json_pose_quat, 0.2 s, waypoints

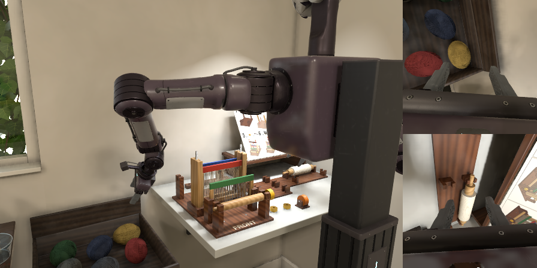R 416 -320 128, 56 -27 -78, 82 25 51, 54. L 529 424 75, 57 23 -79, 82 -28 50, 70. Base. Camera -530 713 537, 85 -48 -21, -49 -87 0
{"right": {"position": [0.416, -0.320, 0.128], "rotation": [0.322, 0.607, 0.722, 0.081], "gripper": 0.054}, "left": {"position": [0.529, 0.424, 0.075], "rotation": [0.093, 0.739, 0.592, 0.310], "gripper": 0.070}, "base": [0.000, 0.000, 0.000]}

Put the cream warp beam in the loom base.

{"right": {"position": [0.419, -0.334, 0.132], "rotation": [0.326, 0.472, 0.819, 0.012], "gripper": 0.059}, "left": {"position": [0.528, 0.425, 0.074]}}
